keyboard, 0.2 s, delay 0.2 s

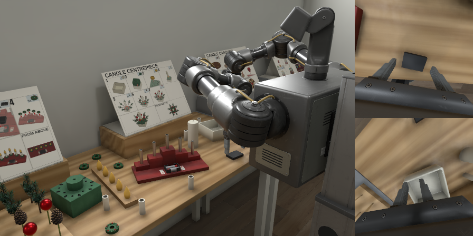R 248 541 1400, 0 100 -1, -94 0 -35, 30. L 246 612 1206, 0 100 0, 81 0 58, 90. Base. Camera 1432, -1 36 93, 100 2 0

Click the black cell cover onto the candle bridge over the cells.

L> f12
